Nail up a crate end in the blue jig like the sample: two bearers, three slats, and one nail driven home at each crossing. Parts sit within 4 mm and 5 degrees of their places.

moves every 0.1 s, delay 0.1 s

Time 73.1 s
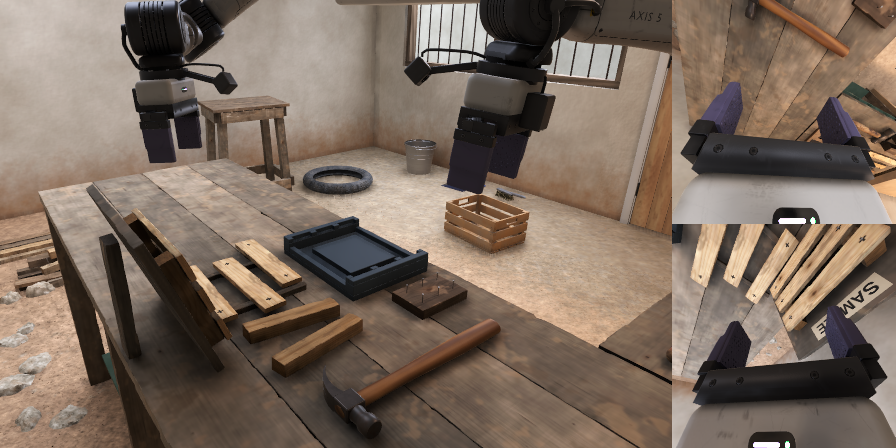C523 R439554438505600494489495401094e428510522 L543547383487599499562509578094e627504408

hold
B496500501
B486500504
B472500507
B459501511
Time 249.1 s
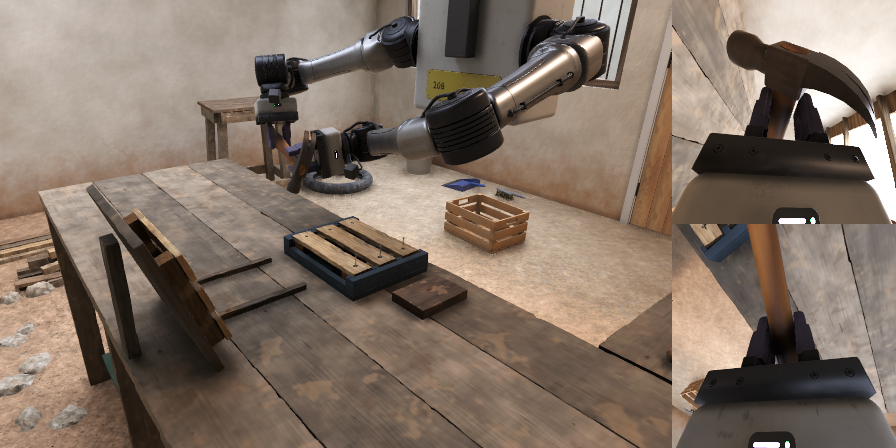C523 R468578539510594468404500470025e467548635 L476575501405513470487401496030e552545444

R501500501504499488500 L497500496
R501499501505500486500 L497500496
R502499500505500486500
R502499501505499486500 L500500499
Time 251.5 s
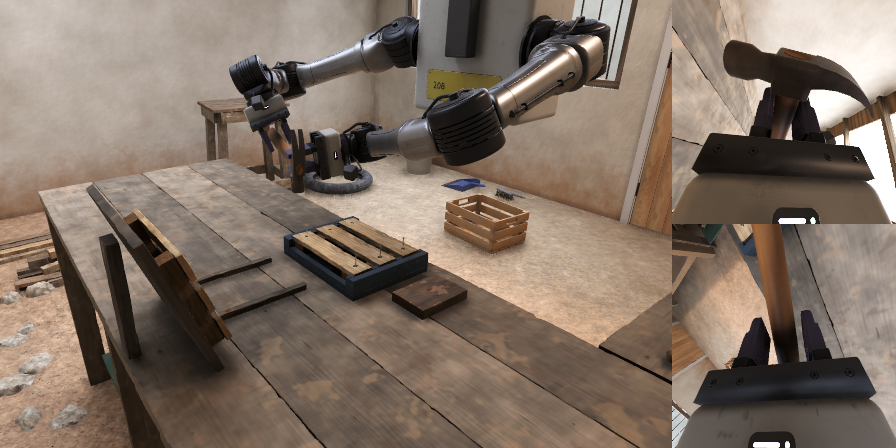C523 R469577540539589477410532472040e466550630 L476575500406514470487401496024e553545443

R499500499498500507500
R498500498496500511500
R498500497495500513500
R498499497495500513500
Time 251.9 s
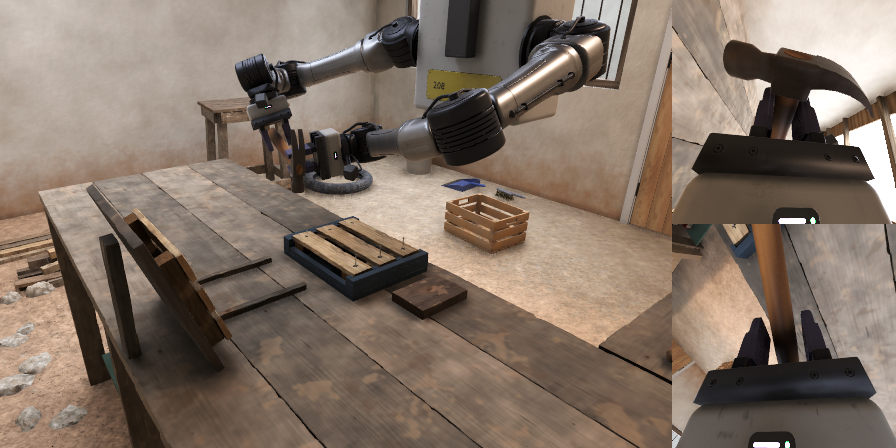C523 R469577539530592474407522471040e466550631 L476575500406514470487401496024e553545443

R498499497496500512500
R498500498497500509500
R499500499497500506500
R500500499498500503500
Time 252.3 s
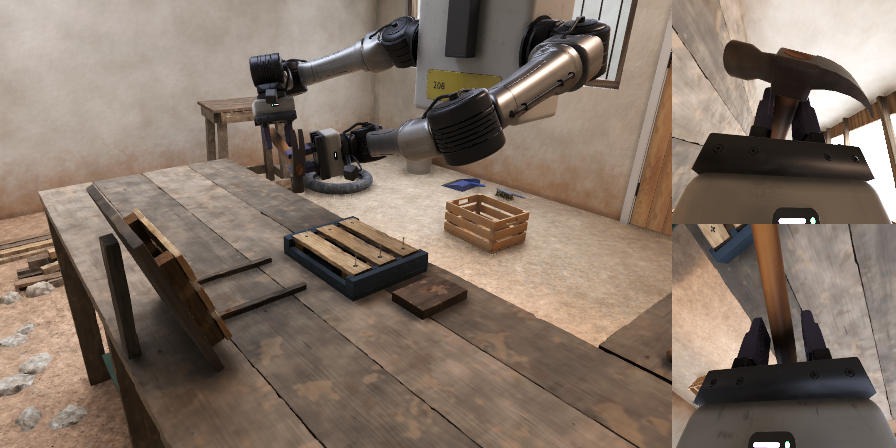C523 R468577538514594469405504470040e467549633 L476575500406514470487401496024e553545443

hold
hold
R499500500500500500460
hold
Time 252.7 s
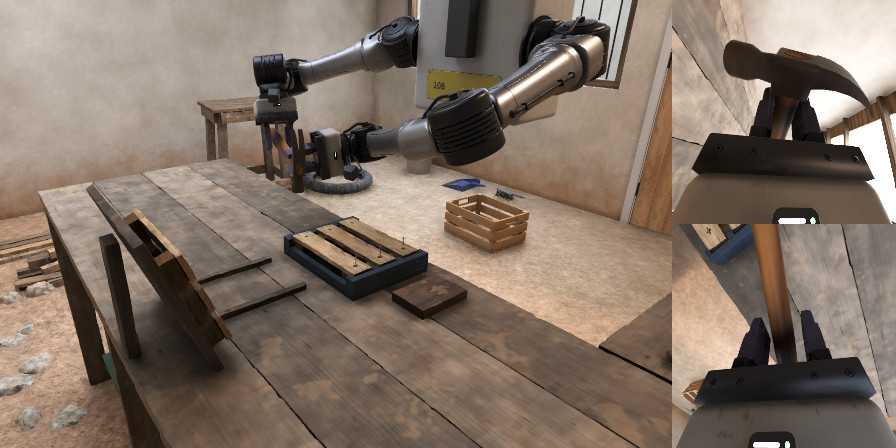C523 R468577538511594467405500470040e467549634 L476575500406514470487401496024e553545443

hold
hold
hold
hold
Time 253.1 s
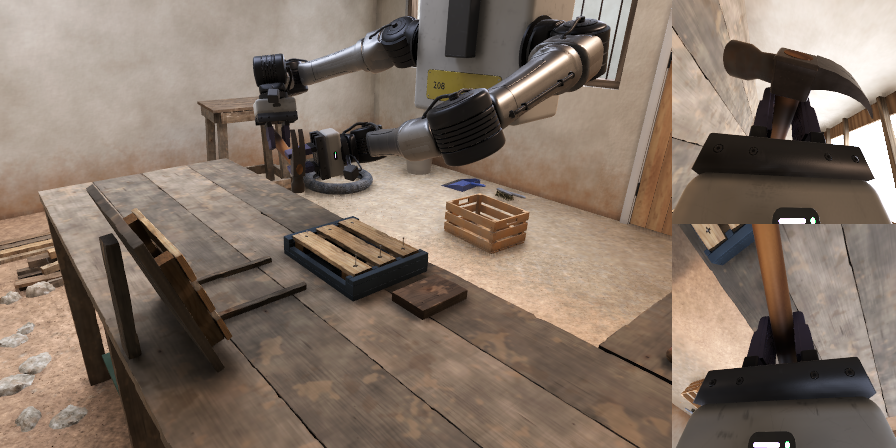C523 R468577538511594467405500470024e467549634 L476575500406514470487401495024e553545443

hold
hold
R502497500500498499500 L505495501499499499500
R504495501499497498500 L508492502498498498500
R503496501 L506494502
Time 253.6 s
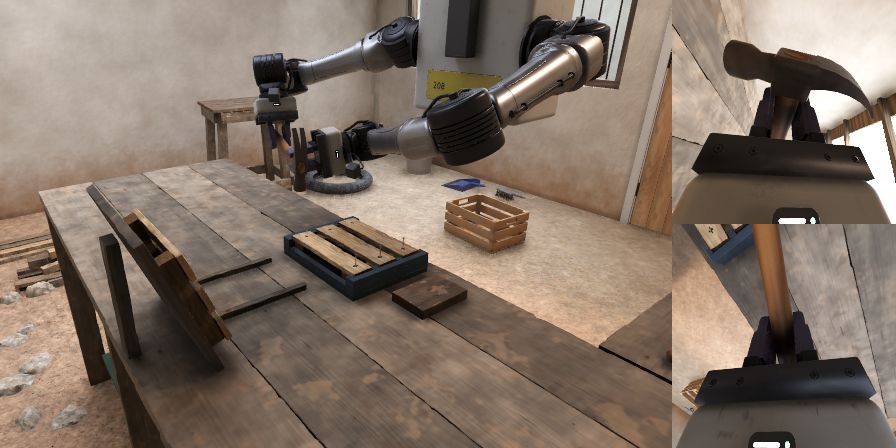C523 R469576538512593467405501468024e467549634 L477574500406515468486401496024e553545443

R501509500 L502508501
R499561499 L499561499e504533511
R499613499 L499613499500500500500e508561525
R503557502 L504557502e504531513
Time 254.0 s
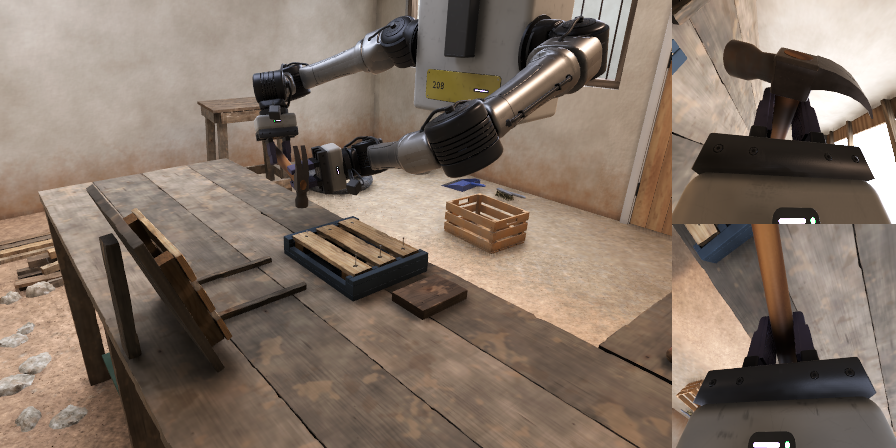C523 R468601538513593466405502468024e471557635 L477598500407515468486401495024e554558449

R503441502 L504440502e494467488
R499425498 L501430498
R496523497500500500500 L495523496e503513504
R501587501 L500587500e508549520
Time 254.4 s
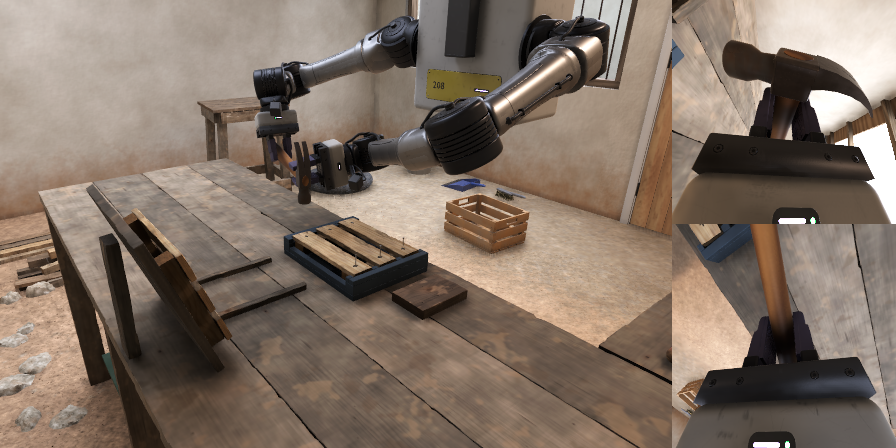C523 R467592537513593466405501468024e469554635 L476590500407515467485401496024e554553447

R508513504 L508512504e501507503
R502413500 L504419501e493452481
R496457496500499500500 L496458495e497477490
R496567498 L495567496500500500500e506538516
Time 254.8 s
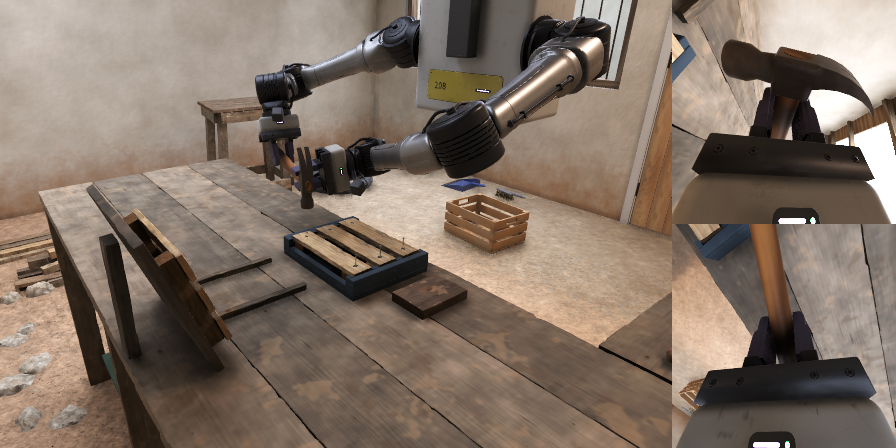C523 R468586537513593466405501468024e469552635 L477583500407515467486401497024e553549446

R506571504 L506571503
R509465505 L509465504e497480492
R498414499 L502422499e495457481
R493498497500500499500 L493498496500500500500e501500499
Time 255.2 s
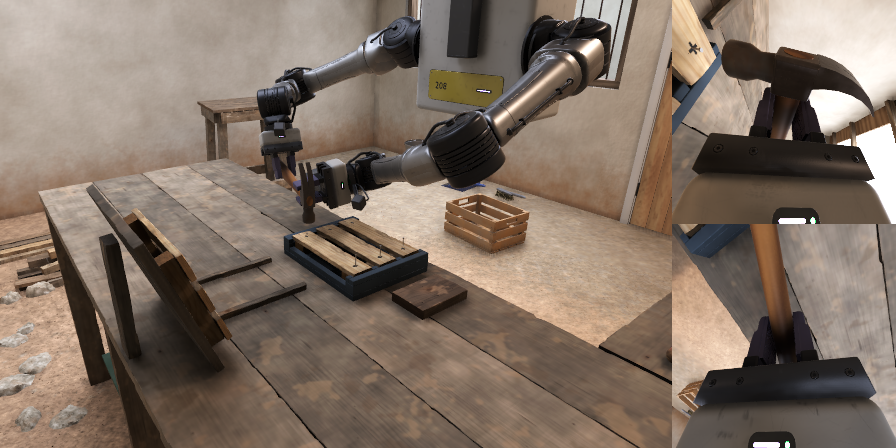C523 R469586538513593467406502467024e469552635 L479583501407516467485401496024e553549445

R498587500 L498587498e508548520
R509536505 L509536503e503518507
R505424503 L506424502e493456483
R496439497 L497441496
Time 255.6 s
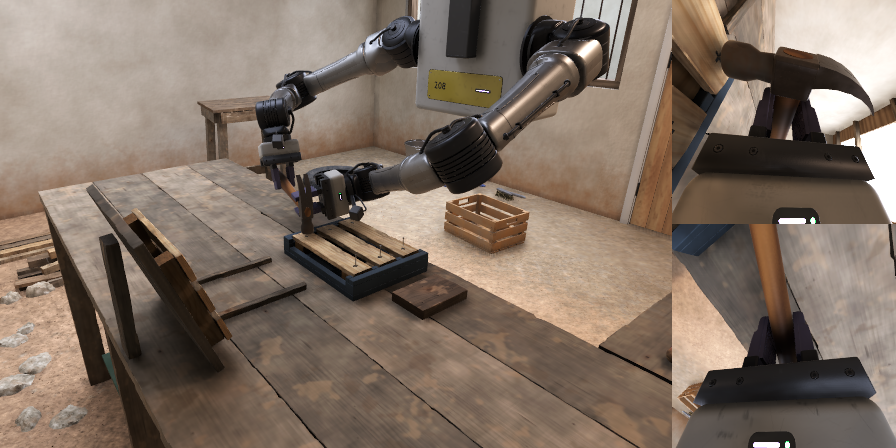C523 R471590539515593467405504468024e469553635 L480587502407517467484401496024e553551446

R494546497 L493546496500501500500e505527510
R504582503 L503583501e507545518
R510490505500499500500 L510489505499500501500e499493497
R500402500500499502500 L503408500500499500500e493449480
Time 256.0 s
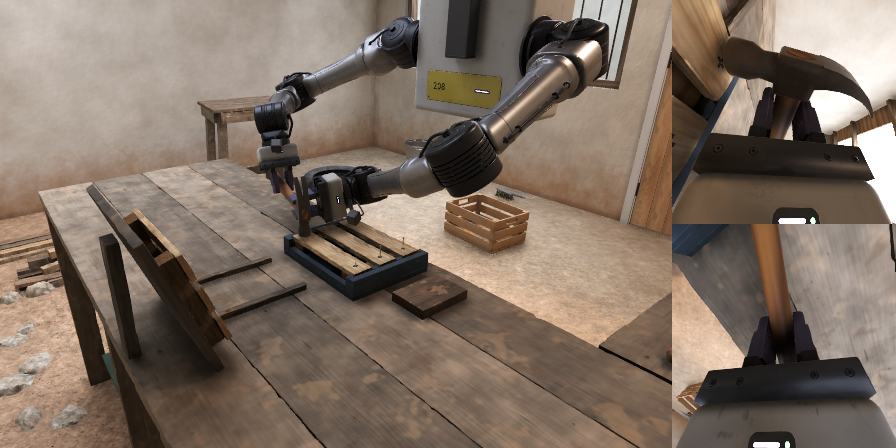C523 R470604539515593467405504468024e471559635 L478600501407516468484401498025e554559449

R494416497 L495416497e495456484
R498469499 L497469498500500501500
hold
hold
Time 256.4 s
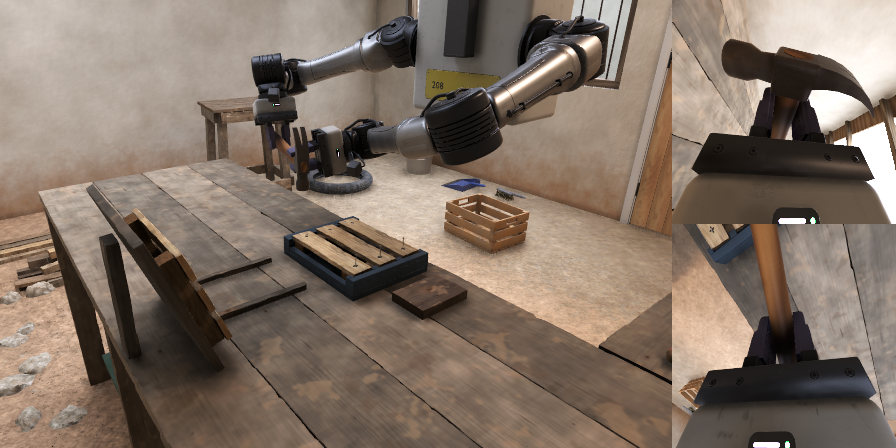C523 R469577538513593467405502467024e467549634 L478575501407516468485401496024e552545444

R497559498501499499500 L497560497500499500500e504535512
R495616497 L496618496501498500500e510567527
R504561501502499498500 L505562500e506535514
R505440502 L506440502e495467486
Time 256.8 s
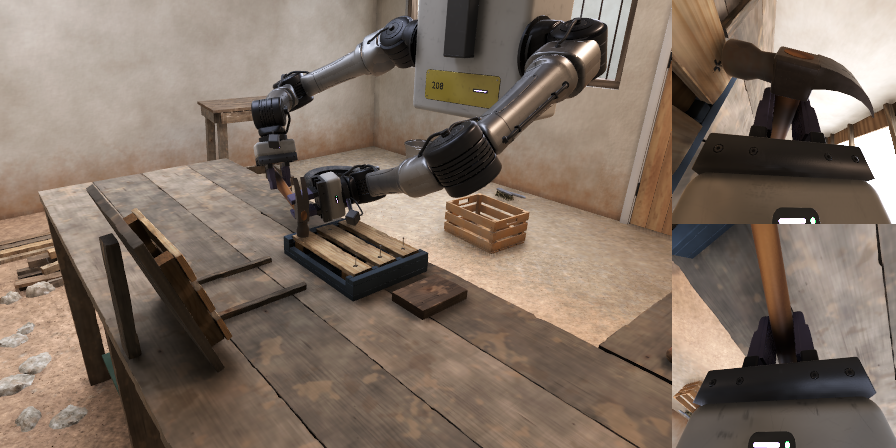C523 R469604538515594468406504467024e471558634 L478601501407515467485401497024e554559450

R498426498 L501430498e496463482
R494522497 L494522497500501500500e502512505
R500587502 L500587500e508547520
R509513505 L509513504e501506502
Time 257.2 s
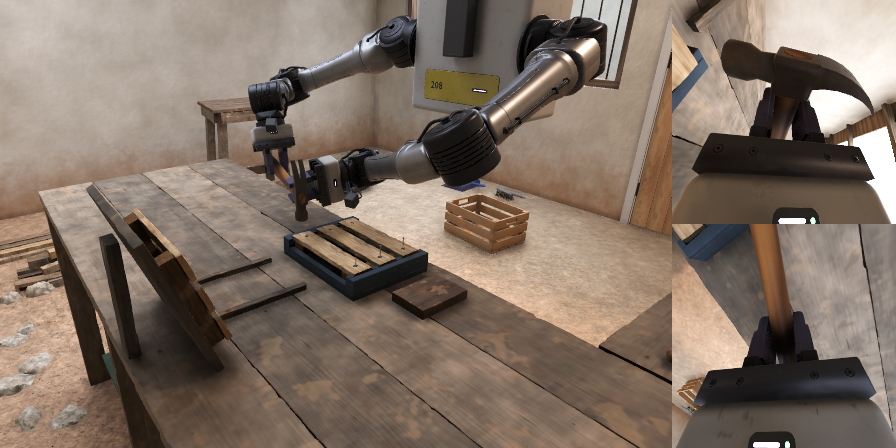C523 R468605537515594469406504467024e471559633 L477601500407515467486401494025e555560449

R502413501 L504419501e493453481
R495457497 L496457496e498479490
R495568498 L495568496e506538516
R507571504 L506571503
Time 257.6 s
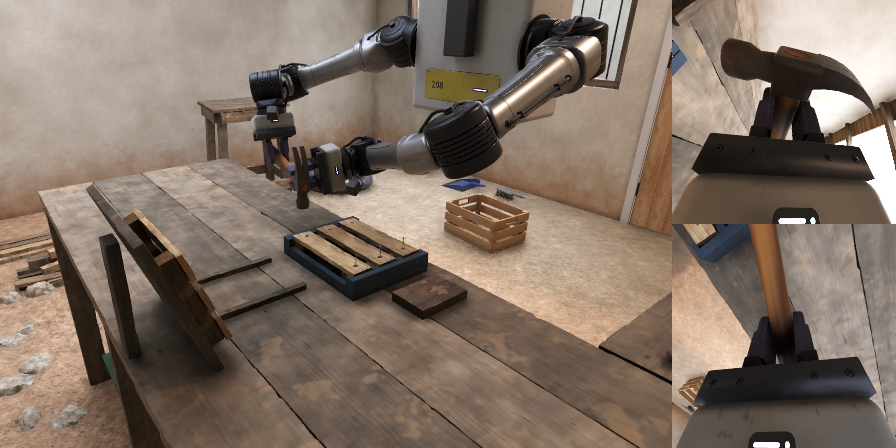C523 R466599536514594468406503467024e470557633 L476597499407516467485401494024e555558448

R509465505 L509464504e497480492
R498415499 L502421499e495457481
R492498497 L493498496e500500500
R498589500 L498588499e508548521
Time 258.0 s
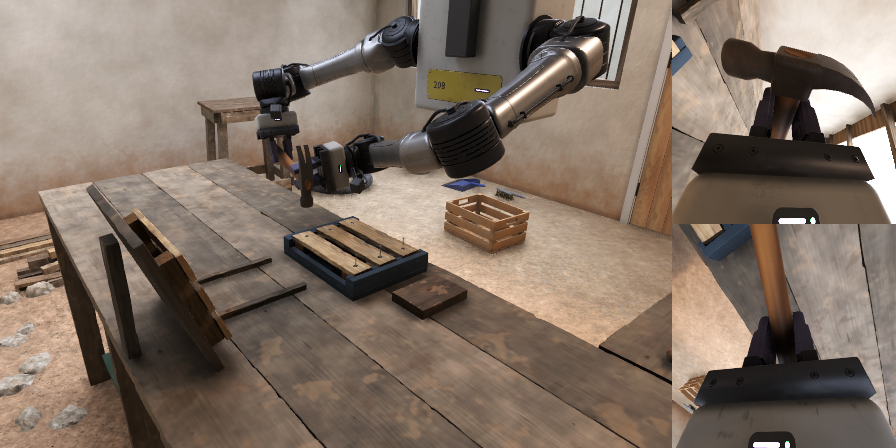C523 R468585537514594468406502466024e468552633 L477583500407516466485401494024e553550445

R509536505 L509535504e503518507
R505424503 L506423503e493457483
R495439498 L497441497e497470486
R493546497 L493545495e504526511
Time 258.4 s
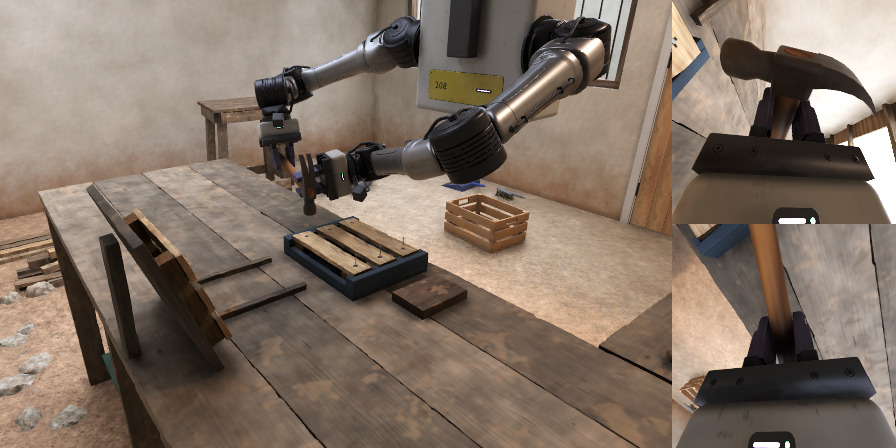C523 R468585537514594468406503466024e468552633 L477583500407517466484401494024e554550445

R505584503500500500500 L504583501e507546519
R511490506500499501500 L511489504498500502500e499495498
R500400501500499503500 L502406501500499502500e492449480
R493414498500500502500 L494415497500500503500e494456484
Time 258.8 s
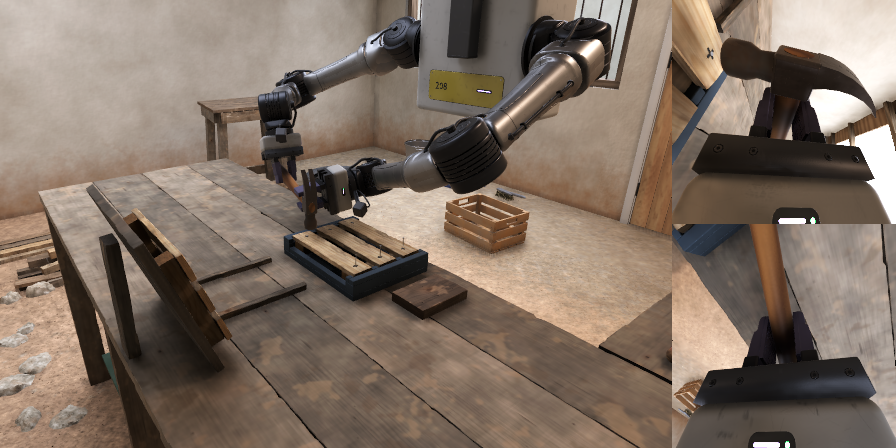C523 R471592539513594468406501466024e470557634 L480590501407515466486401494024e555557448

R498469499 L497467498
hold
R503502502
R496509500 L497508499
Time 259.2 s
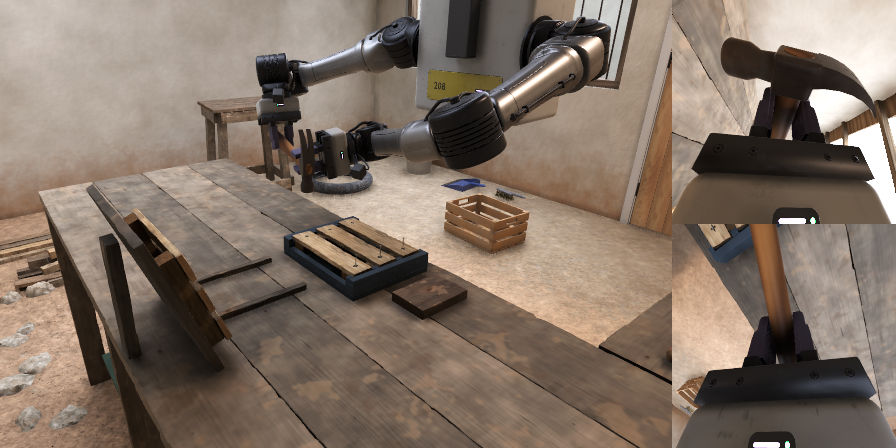C523 R470577538511594468406500466024e467549633 L480575501407514467487401494024e553546444

R494561499501500497500 L494559498499500499500e504532512
R498615501501500495500 L497614500500500496500e508559526
R503559504501500496500 L503557503e503528513
R502443503501500498500 L502441502499500498500e494467487
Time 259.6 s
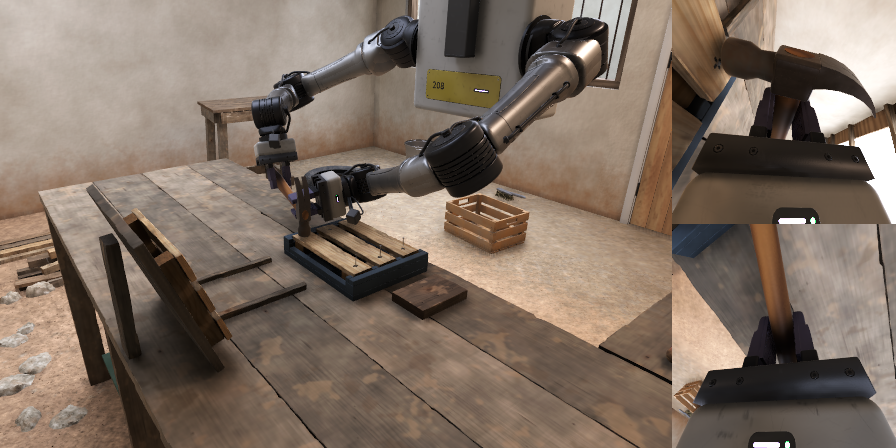C523 R469605539515593468406504467024e471559634 L478601501407517467484401497024e554559450

R497425499 L498428498e496462482
R495523498 L495522496e502512505
R502589502 L502588500e508548520
R510514505500499501500 L510513504499500502500e501508503
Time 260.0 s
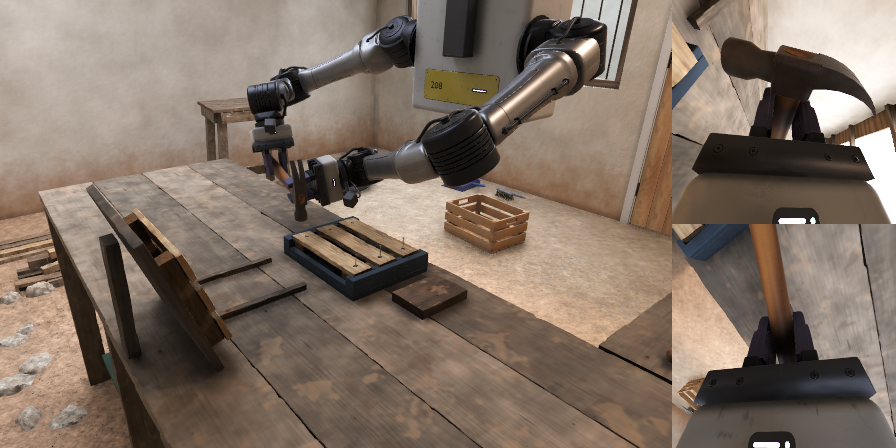C523 R467600537516593468406504467024e469555634 L476598500407518467483402493024e554554447

R503409501499499503500 L504412501498500502500e493453481
R495406498500500503500 L495406497500500503500e494451481
R496460499 L496458497
R504496502
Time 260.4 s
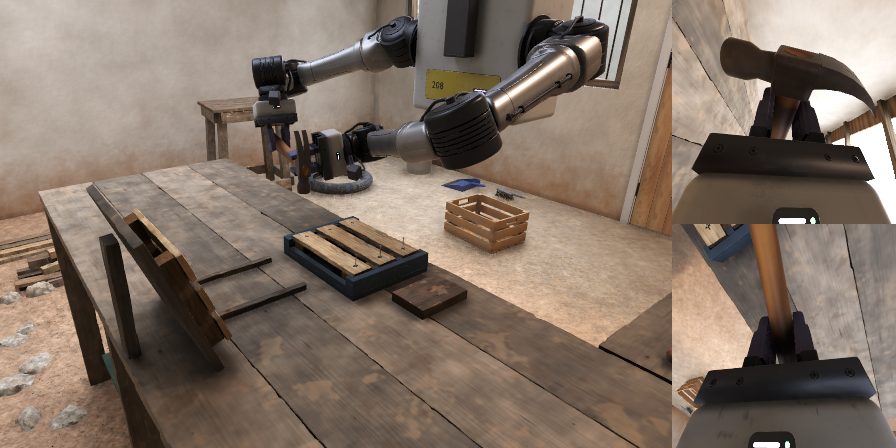C523 R468577538512594467406500467024e467550634 L477575500407515467486401495024e553546444

hold
R498503500 L498502499
R495547499 L495546497e503527510
R497605500 L497604498e508558524
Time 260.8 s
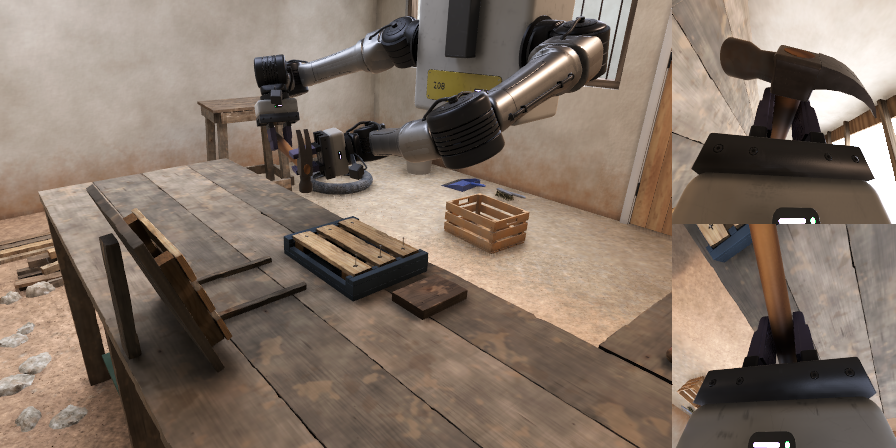C523 R468579538512594467406500467024e467549634 L478577501407514467486401495024e553546444

R503585503 L503584501e507547521
R503478503 L503477502499500500500e497487495
R497409499 L499415499e493453480
R495477498 L495477497e499488494
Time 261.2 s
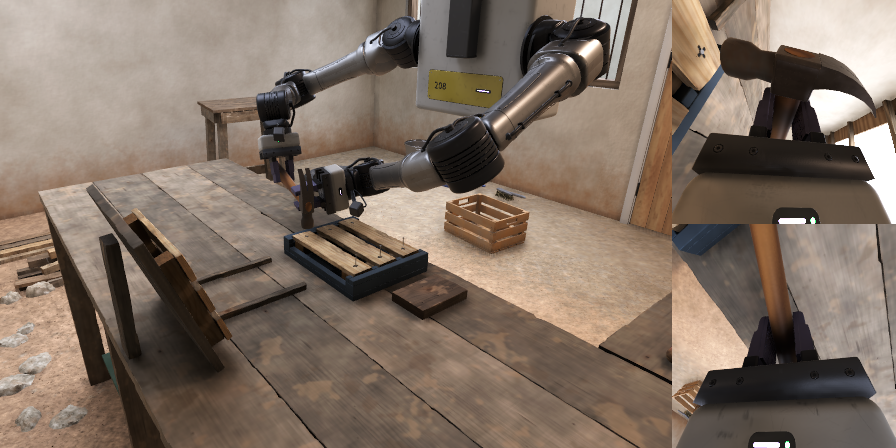C523 R469586538512594468406501467024e469552634 L478584501407515467486401495024e553551446

R499582500500501499500 L498581498e507545520
R508563504500500499500 L508563503499500501500e506535515
R507451504500500502500 L508449503498499503500e495474490
R496395499499500504500 L499400499502500503500e493448478
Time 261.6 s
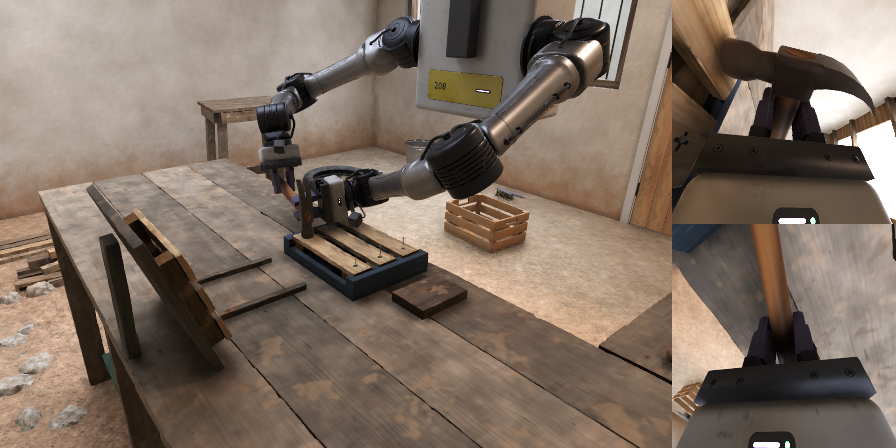C523 R471595539512594467406500467024e470555635 L480593502407513467488401496024e554556448

R494431498 L494430497499501502500
R500482500500500500500 L500480499
hold
hold
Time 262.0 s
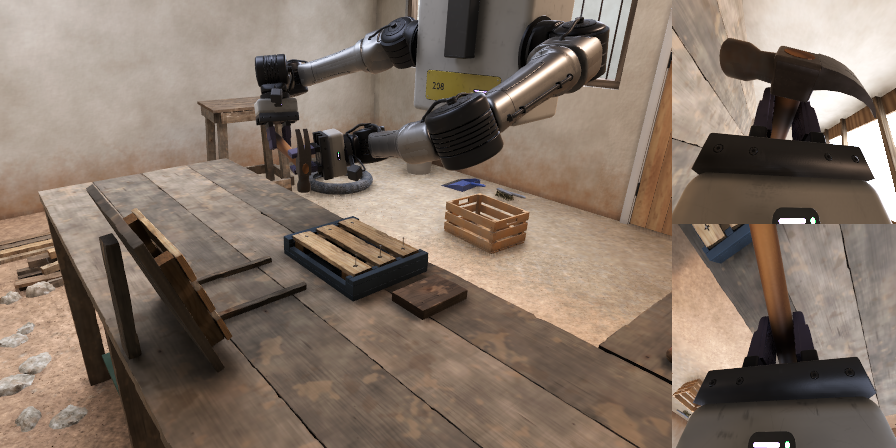C523 R470578539510594466406498467024e467549634 L479575501406512467489401496024e553547444

R497499500 B498500503
R498499500 B492500514
B483501530
B473502546
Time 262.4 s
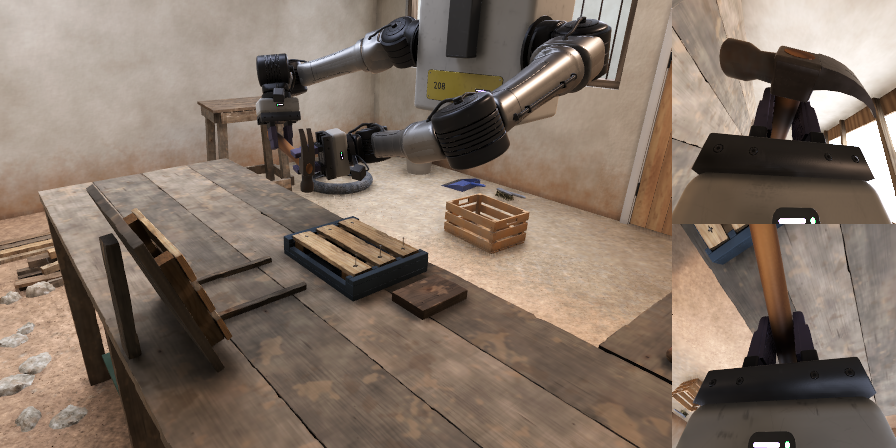C523 R471577536510594467407497464024e467549633 L481575499407511465490401496024e556546444

B466503558
B463504564
B463506565
B467508560
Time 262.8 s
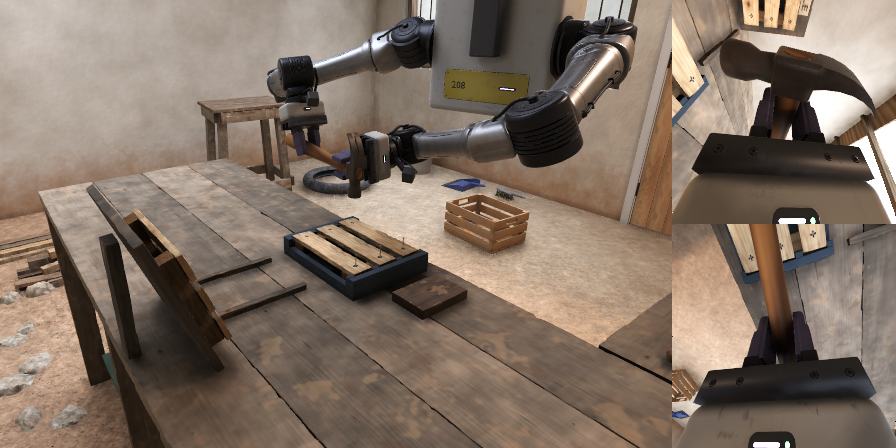C523 R492577522517594470416498446024e468549615 L509575488416511447491401494024e595546449

B473508550
B481506535
L497498500 B491503517
hold
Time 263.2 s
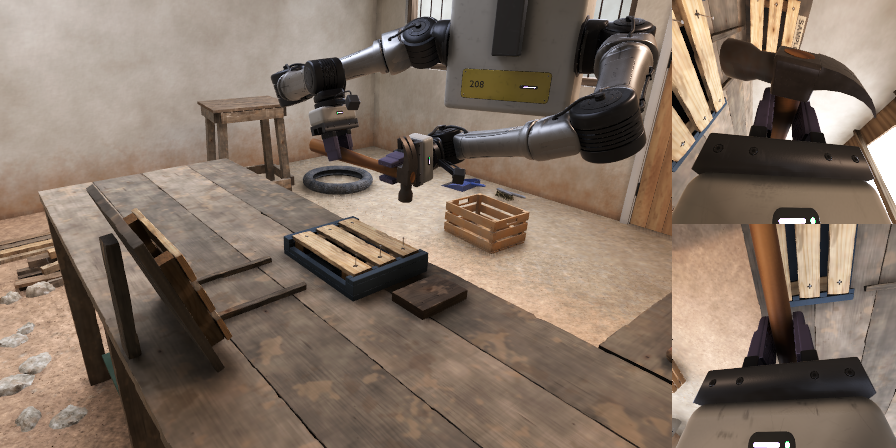C523 R506578515520594472422498437024e471549604 L527575483423511438491401493024e616547454

hold
hold
hold
hold
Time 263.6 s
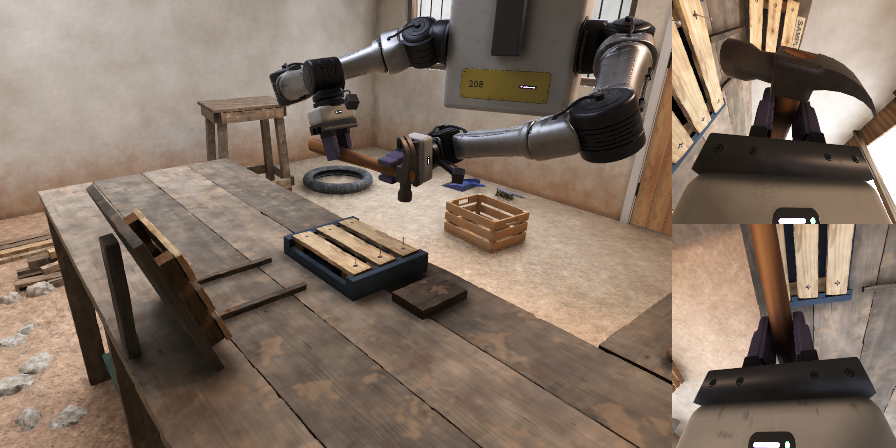C523 R504577515520594471422498437024e471549605 L526575483422511438491401493024e615546454

hold
hold
R499494499499501500500 L498493499
R498490499499501501500 L497488498499501501500
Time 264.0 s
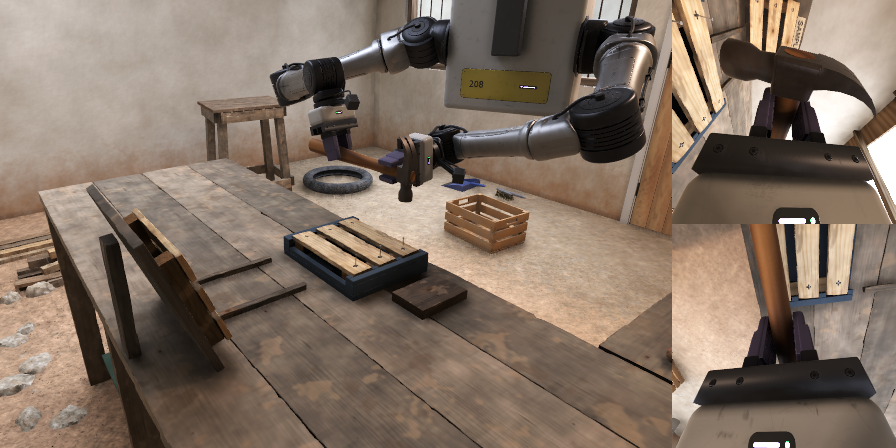C523 R504577515520594471422498437024e471549605 L526575483422511438491401493024e615546454

R498492499
R499507499 L499506499
R500561499 L500560499e500533512
R500614500 L500613500e499562527
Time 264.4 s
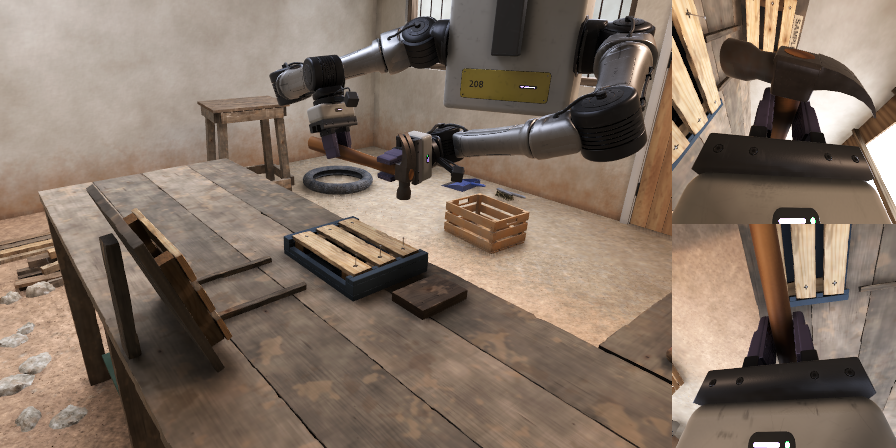C523 R503585514519594470421496438024e472552606 L524582481422510439492401494024e615551455

R502557503 L503556503e499531514
R502439503500500500500 L502441503e499466486
R498396498 L500403499e502446477
R497437497 L497436497e501466487
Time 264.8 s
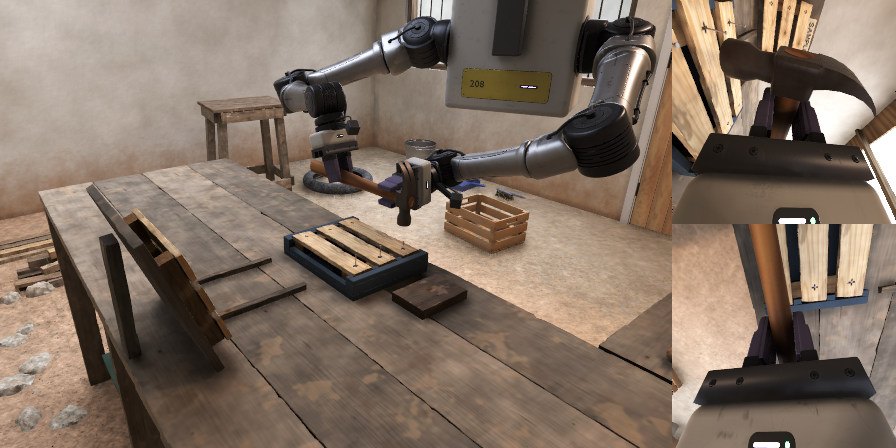C523 R505583515519594471421497438024e473554606 L525581483422510438492401494024e615553457

L500483500e501490496
R503500503 Le501499499
hold
R498526497 L498525498
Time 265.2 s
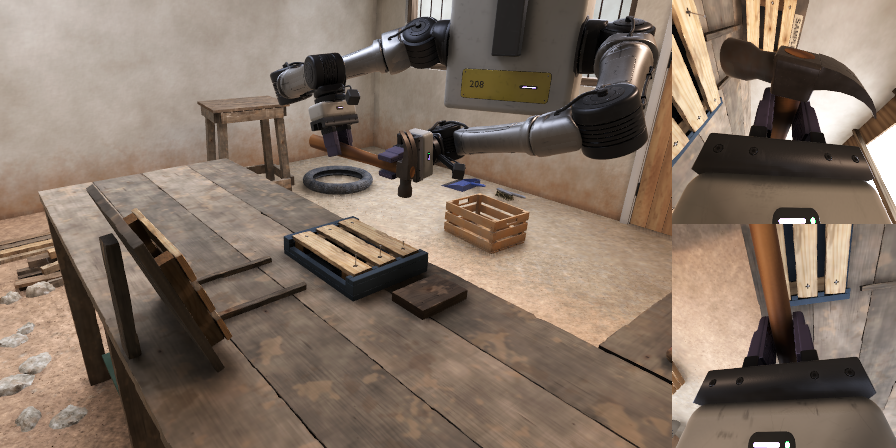C523 R505575515519594471421497438024e471549604 L525573483422511439492401493024e615545453

R499584497500500499500 L499583498500500500500e500547518
R503604502 L503603502500500499500e499555525
R504513504 L504512504e499506503
R500413500 L502420501e500453480
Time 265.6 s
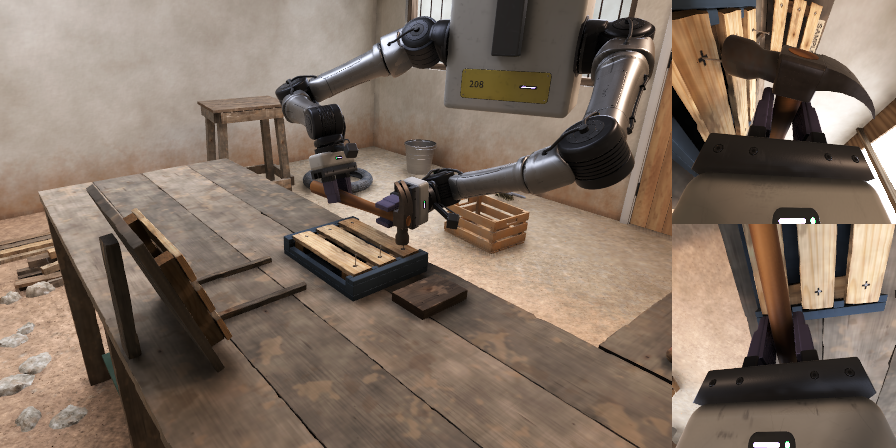C523 R505604515520594471421498439024e475558607 L525598482421509439492400496026e615560459

R497458496 L499459496e502480490
R498569496 L498569496501499500500e500540518
R504571505 L504572505
R505465507 L506465507e500480491
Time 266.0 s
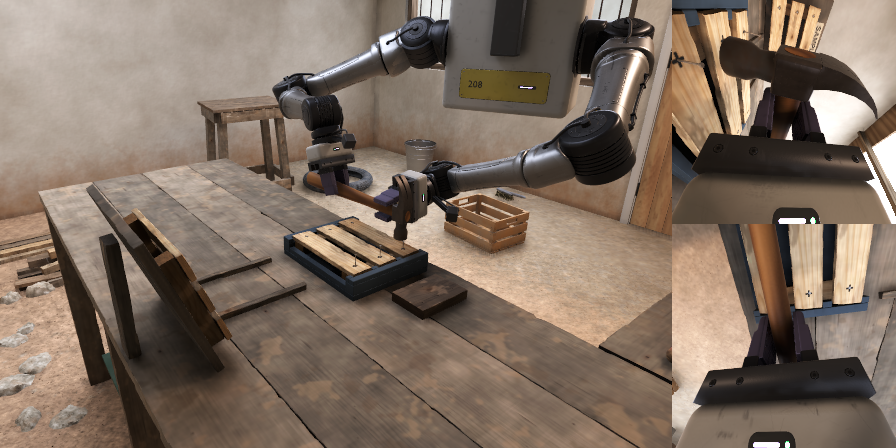C523 R505603515520593471421498438024e475559607 L525599482422510438491400496025e615559459

R498415498 L502422500e502457481
R495499495500500500500 L495499494e501501500
R499589500 L499588499e500549523
R507536508 L507535507e500519508
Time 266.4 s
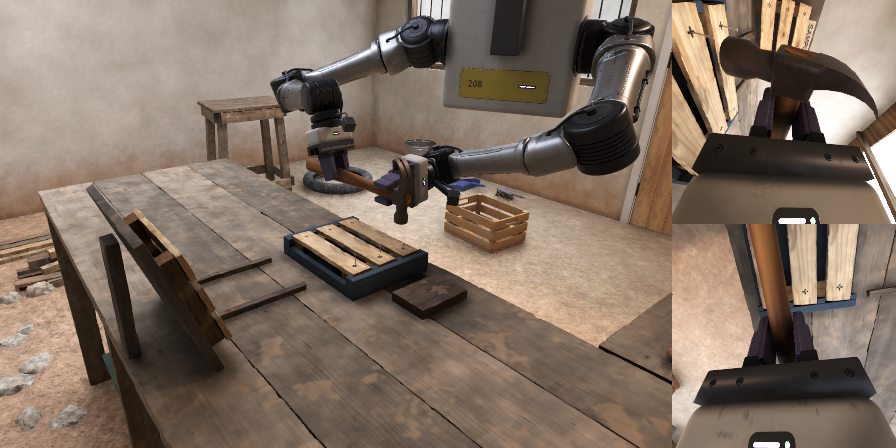C523 R503602513520593470421497438024e474558607 L524599481422511438492401493025e615560459

R503424504 L504425504e500458482
R496439496 L498441495e502472486
R494546495 L495546494e501527512
R503583504 L503583503e501546520
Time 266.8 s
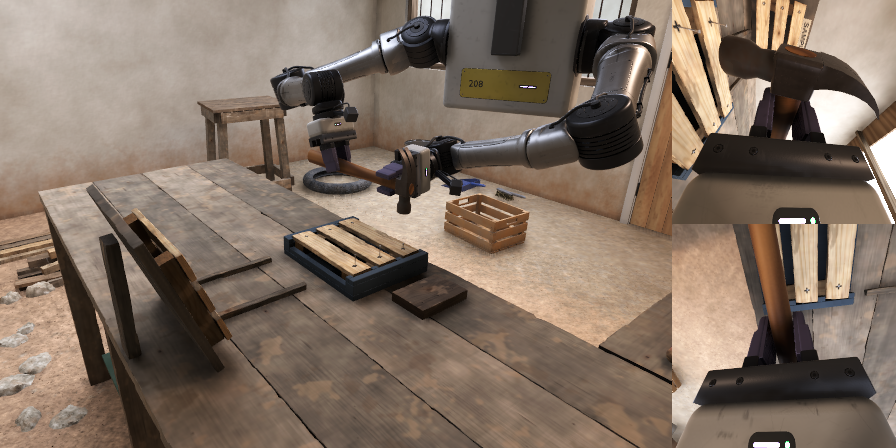C523 R503587512520593470422496438024e472552606 L523585480422511438491401493024e615550455

R507491508 L508490508e500493497
R499412500 L502418500e501453479
R493476495 L495477493e501490495
R497582498501500499500 L497583496501500500500e501547521
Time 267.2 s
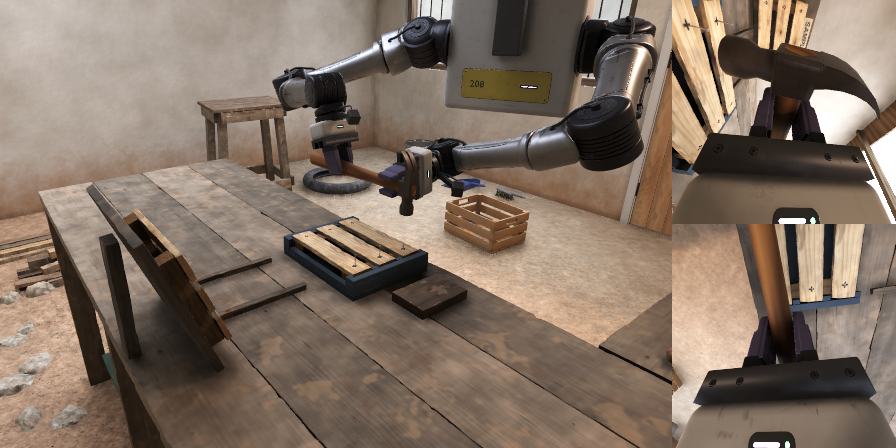C523 R503586512519593470422496438024e472553606 L523584480422511438491401494024e615551456

R506556507 L507556506e501530513
R505442506 L506441505e501467485
R496425497 L499428497e502462482
R493523494500501500500 L494522493e501514506
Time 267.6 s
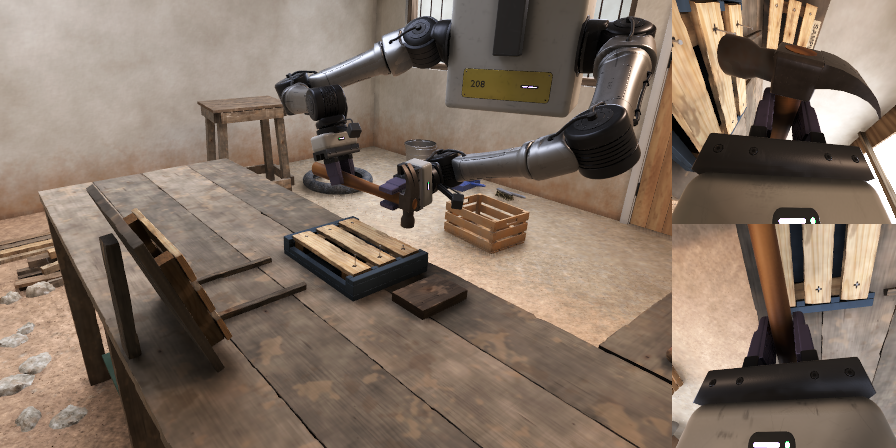C523 R505586515520593471422498437024e473555606 L526583483422512438490401493024e615554457

R500588502 L501588501e501549522
R507515509 L508514507e500507503
R501414503 L504418501e500452479
R494456495 L497457494e502480490
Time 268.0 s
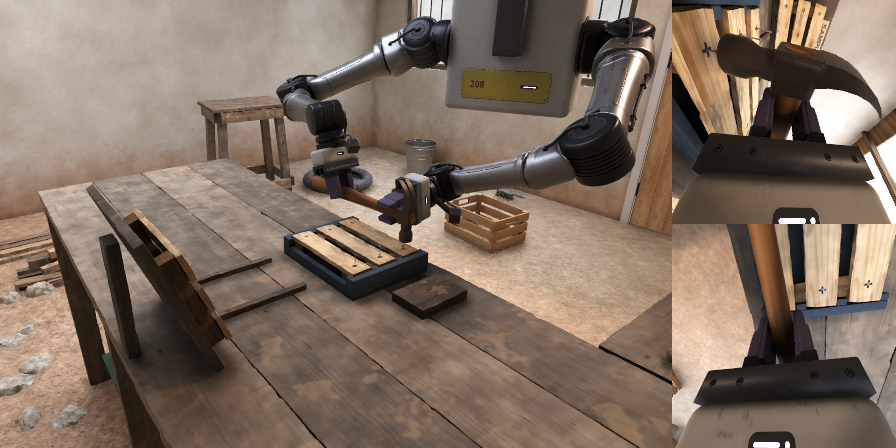C523 R505587515521594471422498438024e472553606 L526584483422513438490401492024e615551456

R495569496 L496568494e501539518
R504572507 L505572504500500500500
R506466508501500499500 L508464507e500480491
R497416498 L501421499e502458480
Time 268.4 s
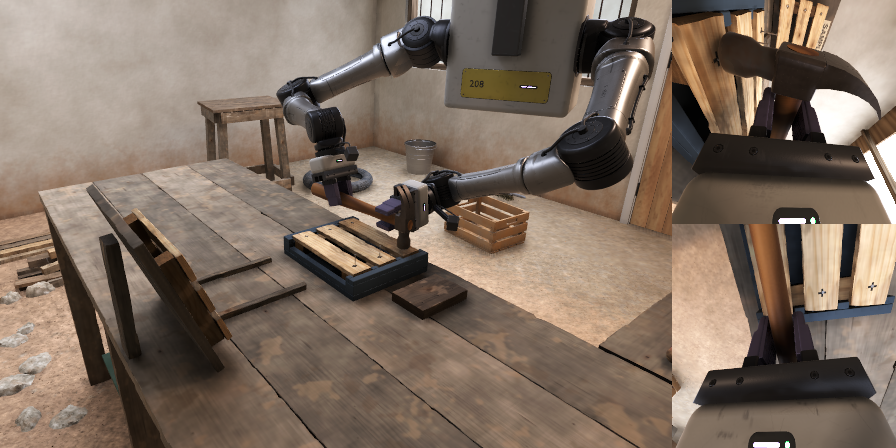C523 R506595516522593471422499438024e474556606 L527593484422513438489401492024e615556458

R493499494 L494498493e500501500
R498589500 L499588498e500549523
R507537509 L508536507e500519509
R504425505500500501500 L505423504498499500500e499458482
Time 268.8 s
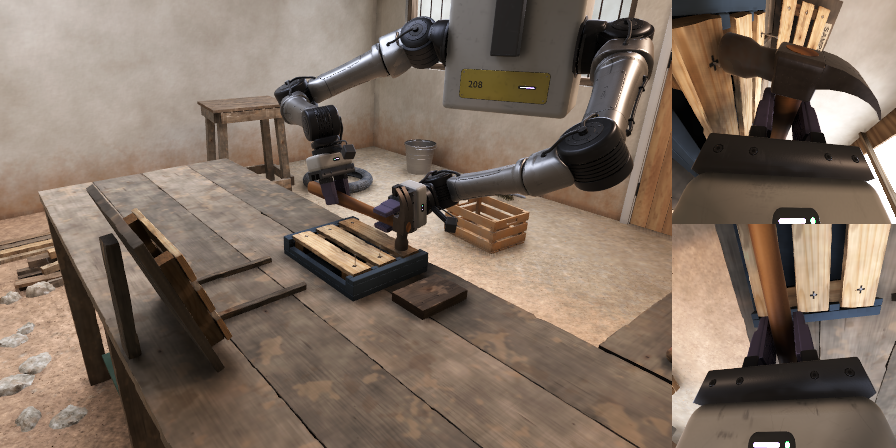C523 R504606514522593472421500438024e475559606 L524601482421511439491401494026e616561460

R496402496 L499402495e502450478
R495449497 L496447495e501472489
L501491501499501501500e501494497
hold
